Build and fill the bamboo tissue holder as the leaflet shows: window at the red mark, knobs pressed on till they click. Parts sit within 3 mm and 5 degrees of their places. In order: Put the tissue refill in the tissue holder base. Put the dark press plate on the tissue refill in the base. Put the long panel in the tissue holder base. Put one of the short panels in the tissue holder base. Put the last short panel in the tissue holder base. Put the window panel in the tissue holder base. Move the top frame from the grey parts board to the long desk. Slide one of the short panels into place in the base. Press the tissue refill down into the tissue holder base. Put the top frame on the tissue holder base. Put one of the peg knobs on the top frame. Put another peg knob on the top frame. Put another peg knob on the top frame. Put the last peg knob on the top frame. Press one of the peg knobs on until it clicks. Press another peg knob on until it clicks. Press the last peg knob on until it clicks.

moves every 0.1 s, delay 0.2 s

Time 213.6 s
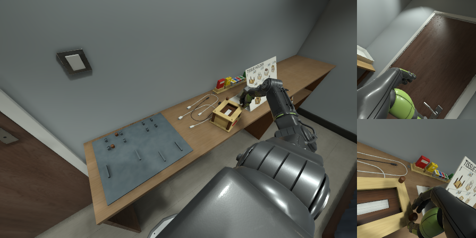C546 R605629407499600502495498600025t515526624i524567626m506567625r490541561l478541555e596590309 L378563203476500597592532522096t515512623i521394624m504394625r487393622l472396602e474608142 E460545

Rr500500502
R498497500l500500501
Rl500500501
Rr500499501
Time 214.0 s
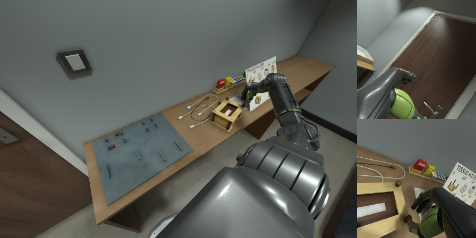C546 R605623408500600502495498600025t515527624i524567626m506567625r490541565l479539559e597588310 L378563203476500597592532522096t515512623i521394624m504394625r487393622l472396602e474608142 E460545

R492499498501500500500t500499500i500501500m500501500
R480499494502499500500
R467499489503499499500
R456499486504499499500
R450499484504498499500e500518482
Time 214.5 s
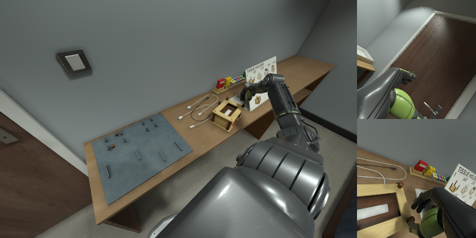C546 R602623406499600503495497600026t515526624i524567626m506567625r490540566l478539560e597590308 L378563203476500597592532522096t515512623i521394624m504394625r487393622l472396602e474608141 E460545

R448499484504498500500e499515485
R448500484504498500500
R449500485504498500500
R449500485504498500500
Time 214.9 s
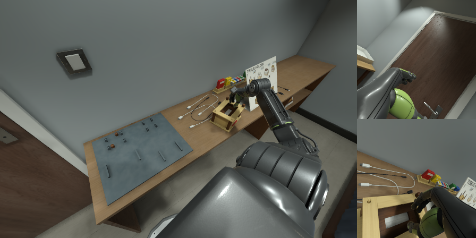C546 R582622400501600510492490599027t515526625i524568626m506568625r490540566l478539560e597598301 L378563203476500597592532523096t515512623i521394624m504394625r487393622l472396602e474608141 E460545

R448500484504498500500
R448500484503498500500
R449500484502498500500
R449501485502497501500
